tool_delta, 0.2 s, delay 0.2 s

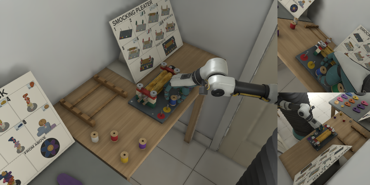R 171 741 703, -12 99 2, -92 -12 38, 33, tips 15 23 124, 23 71 126, 6 71 126, -10 40 63, -21 39 58. Base. Camera 789, 2 71 70, 100 -3 0

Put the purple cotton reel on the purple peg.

R503503481500500498506t500497500i500503499m501503499r500500503l500500501
